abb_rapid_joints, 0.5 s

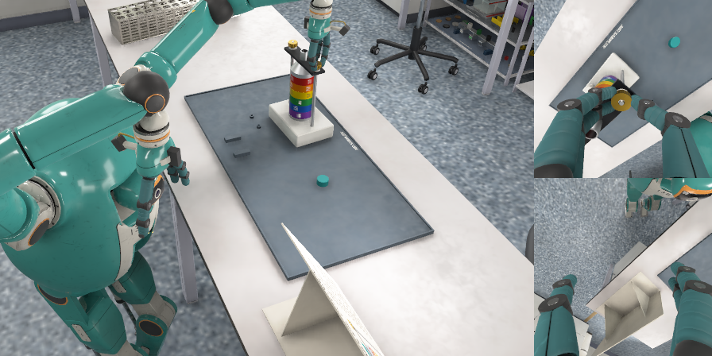R joints -12 146 62 97 -36 100 141, 319 -192 367, 0 0 -100, 1 100 0, 126, tips 0 -75 146, 12 74 147, -12 74 147. L joints 125 97 -100 70 -73 107 -97, 415 554 275, 0 0 -100, -9 -100 0, 17, tips 0 17 145, 12 -17 146, -12 -17 146. Torso joints 472. Base. Camera 750 -881 1108, -24 72 -65, 95 32 1
T_ROB_R: MoveAbsJ [-12.3,145.8,62.3,97.1,-35.8,99.6,141.1], vmax, fine, tool0;
T_ROB_R: g_MoveTo 126.1;
T_ROB_R: Set_thumb [0.0,-74.9,145.6];
T_ROB_R: Set_index [11.5,73.6,146.7];
T_ROB_R: Set_middle [-11.5,73.6,146.7];
T_ROB_L: MoveAbsJ [125.4,96.9,-99.6,70.5,-73.4,106.9,-96.9], vmax, fine, tool0;
T_ROB_L: g_MoveTo 17.3;
T_ROB_L: Set_thumb [0.0,17.4,144.7];
T_ROB_L: Set_index [11.5,-16.9,146.2];
T_ROB_L: Set_middle [-11.5,-17.1,145.8];
Set_torso [472.4];
Set_base [0.0,0.0,0.0];

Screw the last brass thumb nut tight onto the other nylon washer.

T_ROB_L: MoveAbsJ [125.2,96.5,-99.5,69.6,-73.4,107.1,-92.8], vmax, fine, tool0;
T_ROB_L: g_MoveTo 22.3;
T_ROB_L: Set_thumb [0.0,20.7,145.2];
T_ROB_L: Set_index [11.5,-20.2,146.5];
T_ROB_L: Set_middle [-11.5,-20.3,146.1];
Set_base [0.1,-0.1,0.0];
